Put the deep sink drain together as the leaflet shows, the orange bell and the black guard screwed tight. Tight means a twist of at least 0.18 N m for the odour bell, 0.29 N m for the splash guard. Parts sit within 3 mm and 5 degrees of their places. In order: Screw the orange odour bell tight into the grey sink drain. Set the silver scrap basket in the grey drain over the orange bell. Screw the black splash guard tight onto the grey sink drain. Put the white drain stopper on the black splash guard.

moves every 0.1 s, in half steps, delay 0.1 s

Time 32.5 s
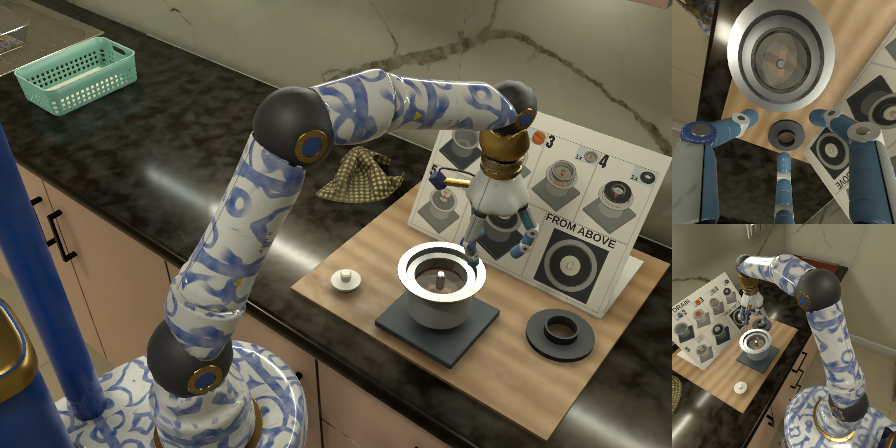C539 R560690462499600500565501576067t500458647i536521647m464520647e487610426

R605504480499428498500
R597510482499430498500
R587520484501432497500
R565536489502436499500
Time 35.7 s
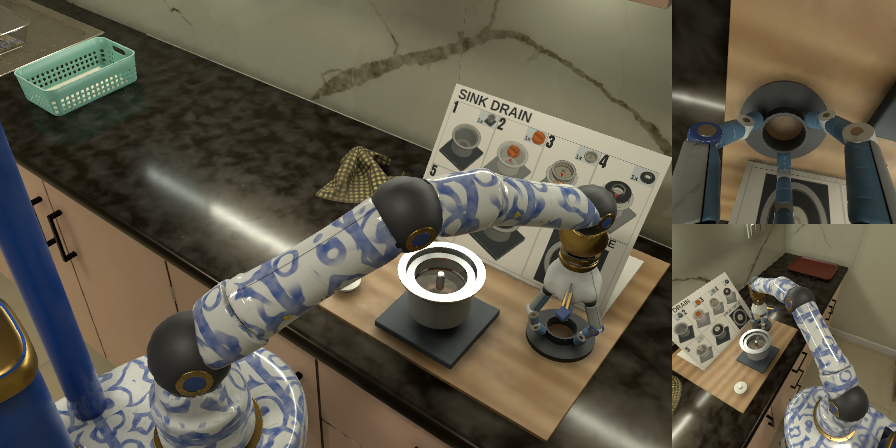C539 R591729456500600500442500582054t500465647i530517647m469518647e520641425

Rt500506498i492496497m508495497
Rt500512496i484491494m517490494
Rt500517494i478487490m523486490
Ri479487491
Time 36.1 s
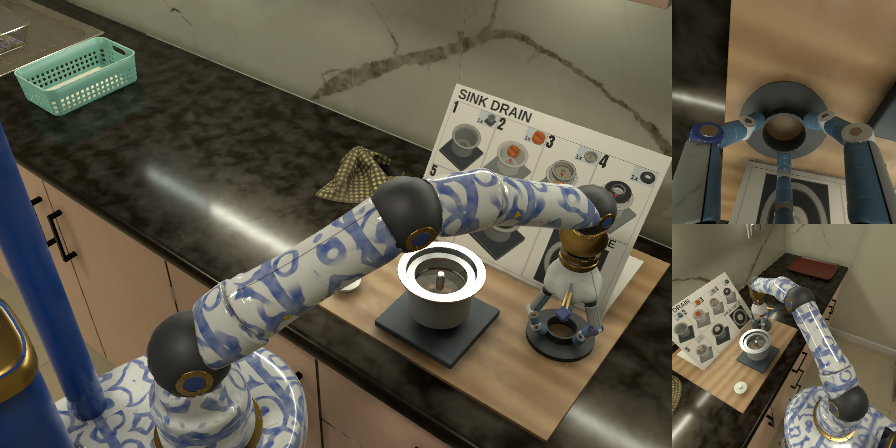C539 R591729456500600500442500582051t500467647i529517646m470517647e520641425

hold
R498492501500498500500i480488492
R496480500500494500500
R489462500500484500500
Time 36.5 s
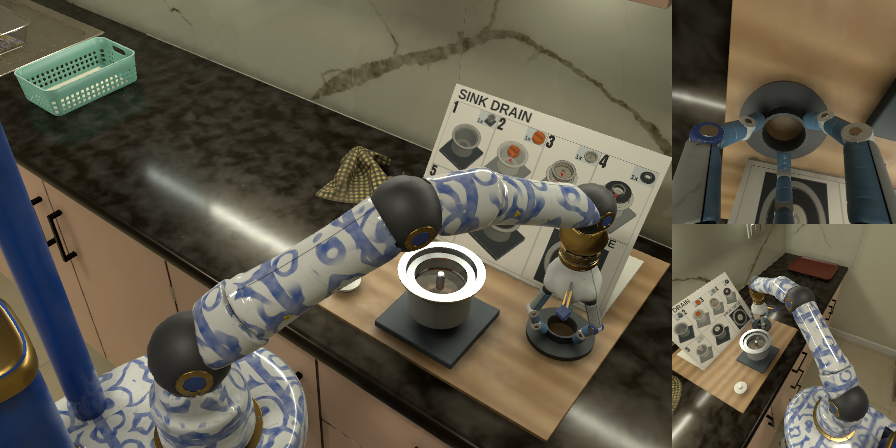C539 R591728456500600500441500581050t500467647i528516646m471517647e520641425

R482442504500472500500
R470422507500456500500
R461410506498442501500
R456406508498436501500
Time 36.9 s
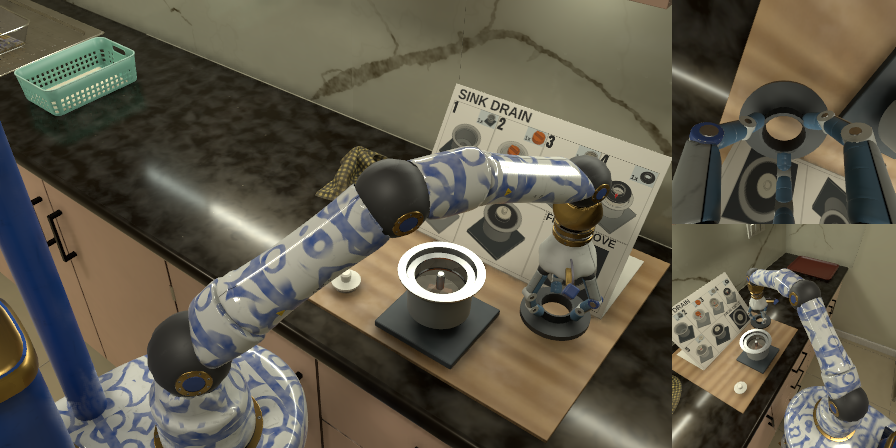C539 R586714457501600500422500562050t500467647i529516646m471517647e515633423

R452410510499434503500
R441424510499432503500
R429444513498432501500
R414466518500432500500
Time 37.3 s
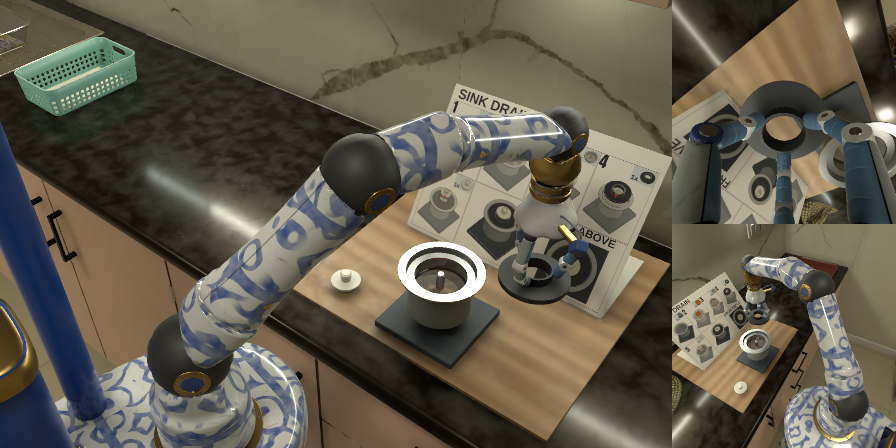C539 R574696459501600499401501515050t500467647i529516646m471517647e506621419

R405484518499432503500
R403496518499436503500i479489492m521487491
R406504519499440503500
R416506517499446503500
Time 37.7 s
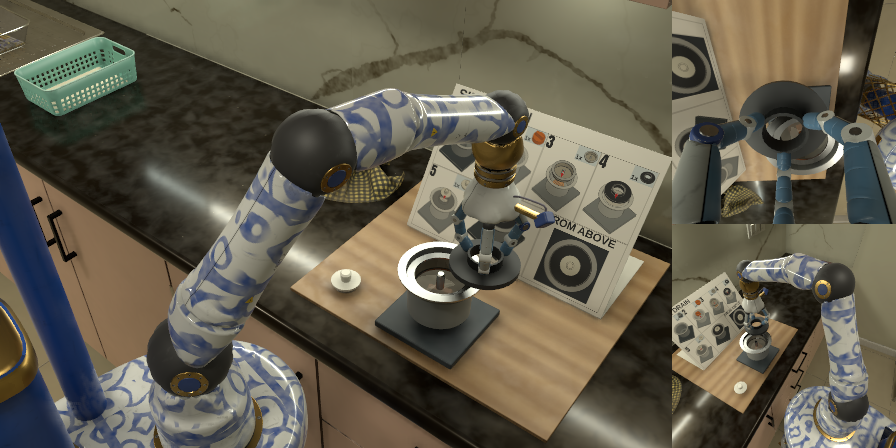C539 R556693463501600499404501471050t500467647i528516646m471517647e493610415

R433506512501458502500
R454506509501470502500
R472502506499482503500
R488500503499492503500
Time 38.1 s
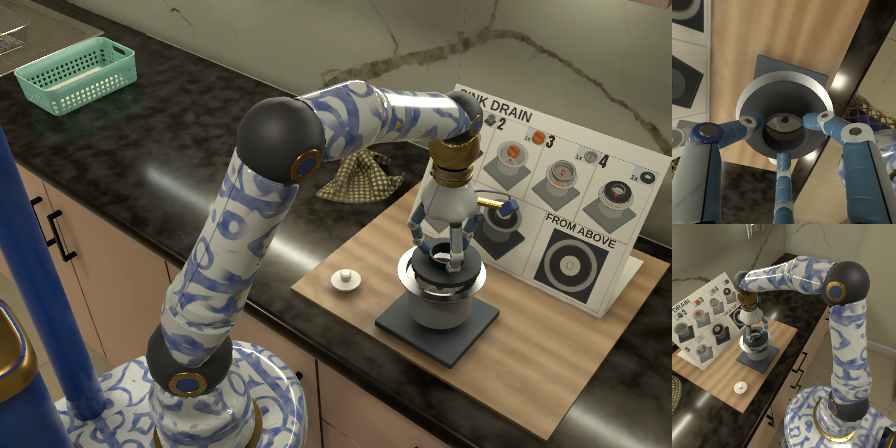C539 R540695466501600500420501440050t500467647i528516646m471517647e485606413

R496500500
hold
R500500500
hold
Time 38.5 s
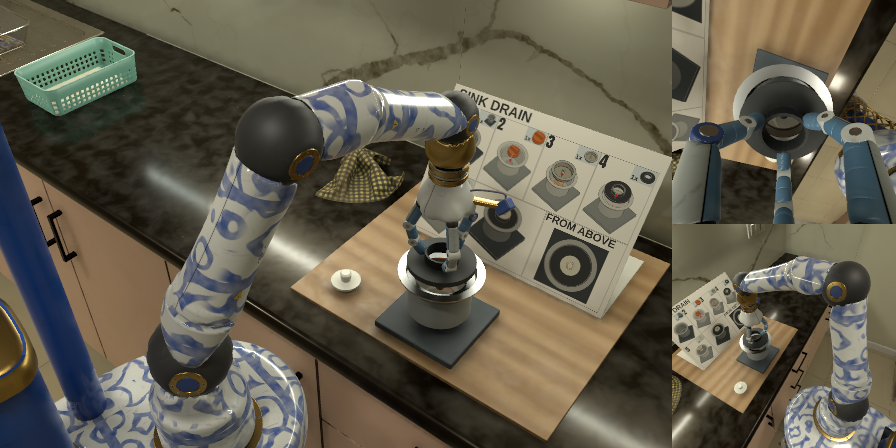C539 R539695466500600499421500439050t500467647i528516646m471517647e484605413

hold
hold
R500502500
R501508502
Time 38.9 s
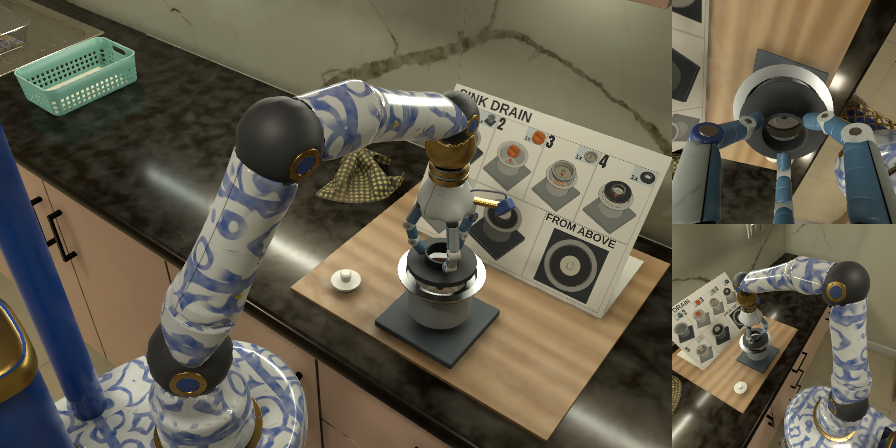C539 R539695466500600499421500439050t500467647i528516646m471517647e484605413

R501514502
R501518502
R500518500
R500516500
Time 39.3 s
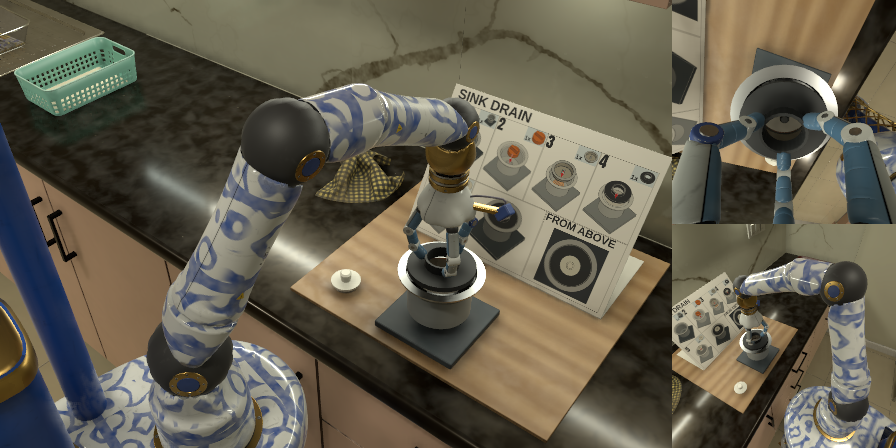C539 R539699467500600499421499439050t500467647i528516646m471517647e485606414

R500510500
R500504500
R500502500
hold
